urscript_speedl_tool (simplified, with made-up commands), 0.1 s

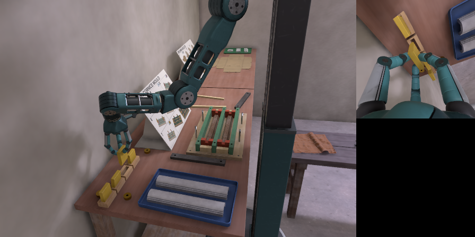R -275 570 835, 0 100 0, 25 0 -97, 21, tips 0 -20 153, 14 8 154, -18 10 153. Base. Camera 701, -4 47 88, 100 8 0

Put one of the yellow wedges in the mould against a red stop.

speedl(in_tool([0.181, -0.036, -0.023, 0.00, -0.01, -0.18]), a=5)
rq_move(245)
set_thumb([0.000, 0.000, 0.000])
set_index([0.000, 0.000, 0.000])
set_middle([0.000, 0.000, 0.000])
set_base([0.000, 0.000, 0.00])
